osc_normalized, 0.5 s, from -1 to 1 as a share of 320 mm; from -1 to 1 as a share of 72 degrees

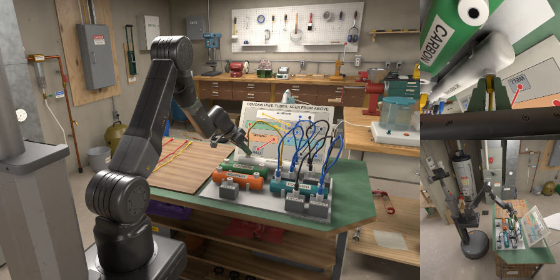R 699 -154 976, 45 -45 -77, 70 72 -1, 12. Base. Camera -432 -467 1445, 86 37 -33, 39 -92 -2

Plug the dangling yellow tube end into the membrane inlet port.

[0.002, 0.000, 0.016, -0.001, -0.002, 0.000, 0.52, 0.000, 0.000, 0.000]
